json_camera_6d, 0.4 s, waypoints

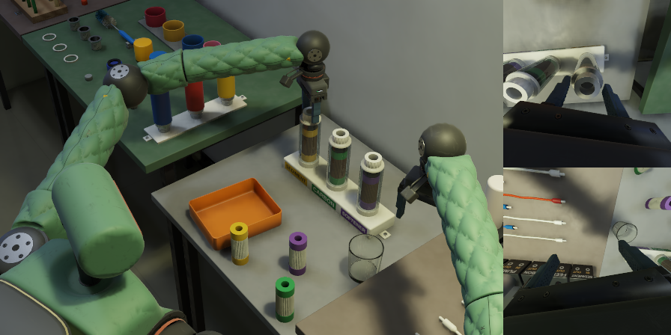R 369 117 1484, 2 76 65, -81 -37 45, 110. L 165 -156 1975, 2 76 65, -31 -61 73, 60. Camera 1292, -2 -76 -65
{"right": {"position": [0.369, 0.117, 1.484], "rotation": [-0.582, 0.535, -0.612, -0.813, -0.365, 0.453], "gripper": 0.110}, "left": {"position": [0.165, -0.156, 1.975], "rotation": [-0.950, 0.220, -0.223, -0.312, -0.613, 0.726], "gripper": 0.060}}

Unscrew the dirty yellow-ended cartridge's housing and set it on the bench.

{"right": {"position": [0.369, 0.117, 1.484], "rotation": [-0.582, 0.536, -0.612, -0.813, -0.365, 0.454], "gripper": 0.110}, "left": {"position": [0.165, -0.154, 1.977], "rotation": [-0.962, 0.192, -0.192, -0.271, -0.616, 0.740], "gripper": 0.031}}
